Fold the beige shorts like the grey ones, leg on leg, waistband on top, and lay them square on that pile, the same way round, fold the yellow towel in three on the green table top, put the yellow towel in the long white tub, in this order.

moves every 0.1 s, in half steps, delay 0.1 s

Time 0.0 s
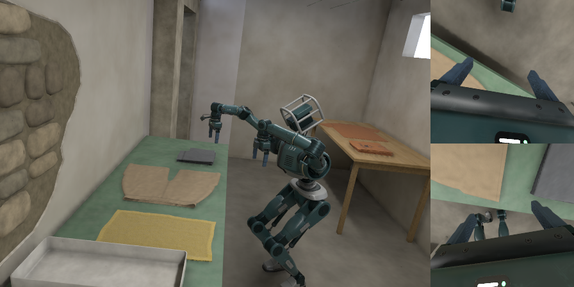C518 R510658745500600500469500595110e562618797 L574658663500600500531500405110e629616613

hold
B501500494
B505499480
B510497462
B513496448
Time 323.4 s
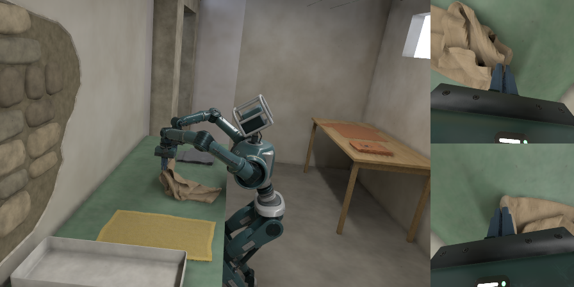C518 R448683727498600500599502488003e508623774 L440683668497600501401497513004e491617611

R473526502500498496500 L468522502498498499500
R473528502500498496500 L467524501500496500500
R470530503499498497500 L466526503501496498500
R470532503498496496500 L465530504
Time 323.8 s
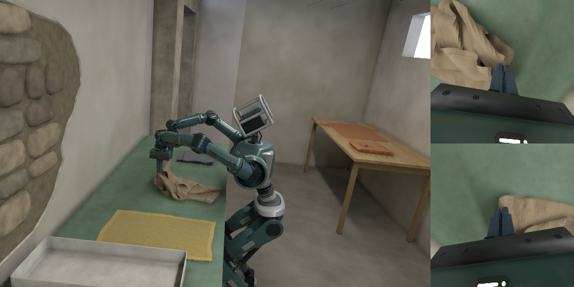C518 R443689727501600500599499489003e503627770 L434688668498600500401498511004e488623616

R470532503 L465530504498498499500
R471532501 L466530503499498502500
R471534501 L467532504500500504500
R472536504502500501500 L467534504501500505500
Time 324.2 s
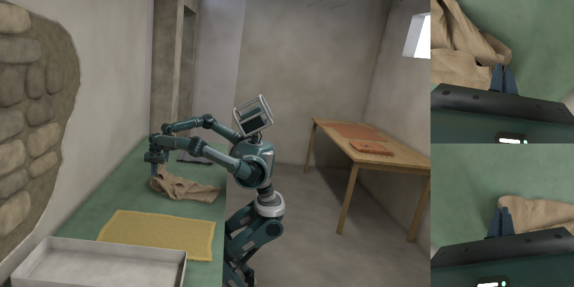C518 R436696728503600499600497491003e499632766 L426694669499600500400499509004e484630622

R474536505 L468534507501500505500
R475534503501500503500 L469534505500500504500
R476534504 L472532504499500506500
R478534505 L472530504500500507500
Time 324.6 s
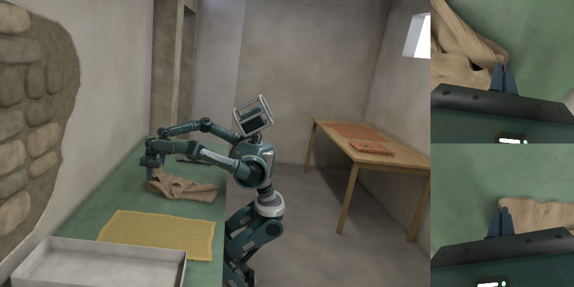C518 R431703729502600500600498491003e496638763 L420702670496600500400496509004e482637627

R478530505499500502500 L475530506501500505500
R481528505 L479530504
R484526504 L479526504500500504500
R486524503 L482522503500500504500
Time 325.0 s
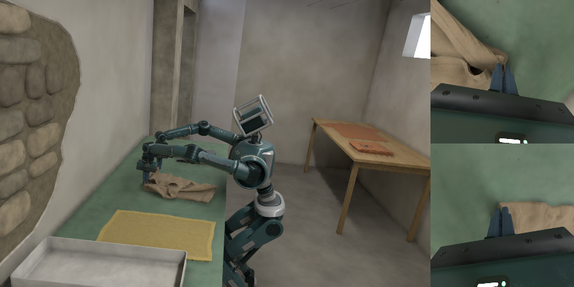C518 R426710730501600500600499491003e494643760 L414708671493600501401493509004e481643631

R489518503502500501500 L487518502
R495510501 L495510501
L497504501
hold
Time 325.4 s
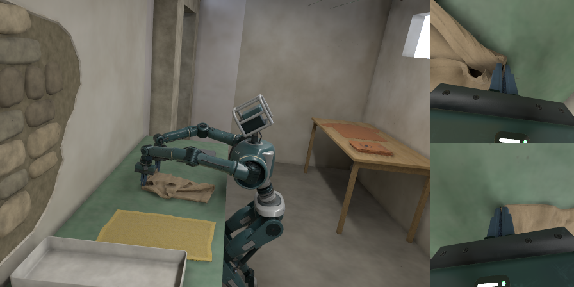C518 R424714730500600500600500491003e492646758 L412712672491600501401491509004e481647634

hold
L500500500
hold
R502500501
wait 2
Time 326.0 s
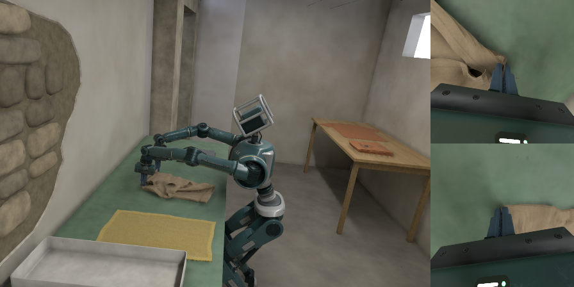C518 R424714730500600500600500491003e492646758 L412712672491600501401491509004e481647634

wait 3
R500502500500500500510 L498502499502500501510
R500502500500500500512 L498502499501500503512
R499504502 L500502500
R497502501499500502507 L499502502499500502506
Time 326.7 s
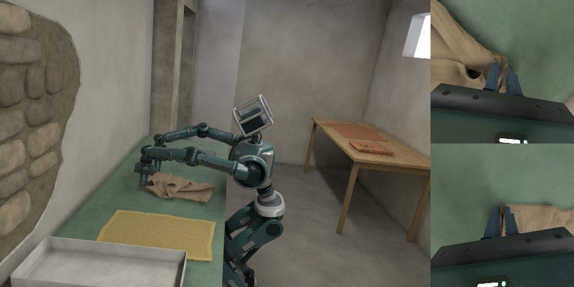C518 R424714730500600500600500491015e492646758 L411712672491600501401491509016e480647633

R497502501 L497504501501500503500
R496502500499500502500 L495504501501500503500
R487504502500500507500 L490504501501500510500
R480504502500500512500 L484506504502500515500
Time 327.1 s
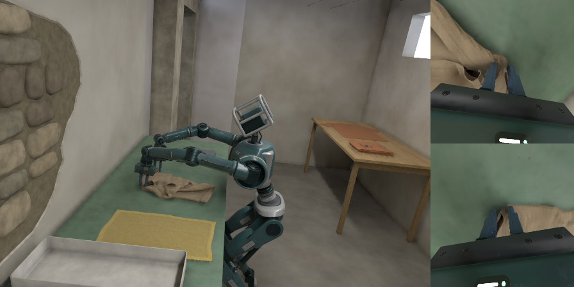C518 R423715731499600500600501491022e492646759 L411713672489599501401489509022e480647633

R476504504501500514500 L476502502502500520500
R471504506502500515500 L470502503502500520500e498502487
R466504505503500518500 L467502504501500522500e497508489
R465502504502500520500 L469502505501500522500e498506492
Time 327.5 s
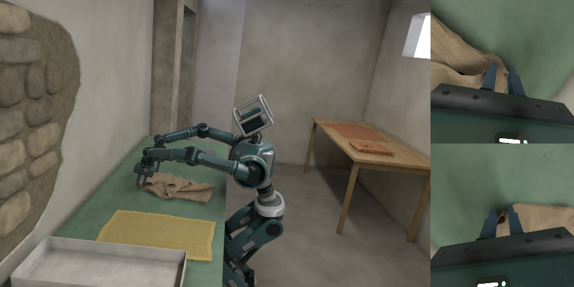C518 R418715732489599501599511491022e493646759 L406714673476597503403476509022e480645630

R475496503500500519500e505488508 L479496504501500517500e501494491
R487486502501500514500 L488488500502500513500
R496462500500500507500 L495468497
R501442498 L499446497
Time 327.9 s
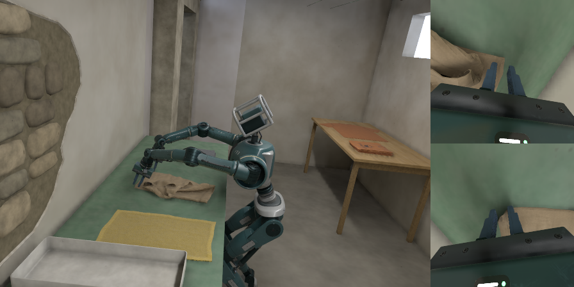C518 R413715732477597502597523491022e493644760 L401713673464593504407464508022e480645628

R502432497 L502434497
R503438495500500500504 L504434493500500500504
R505448491499500497500 L508444486499500497500
R512458488499500495503 L513450478500500493503
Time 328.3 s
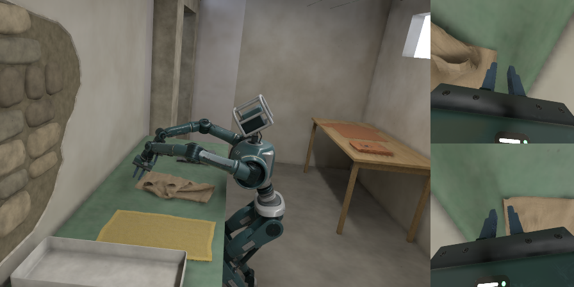C518 R413702732476597502597524491026e495638761 L402700672463593504408462508026e482638626

R516466481500500493500 L520452467499500490500
R521468477501500494504 L527454455499500490504
R526468472500500496500 L534456443500500493500
R531470467499500495503 L540456438500500493503
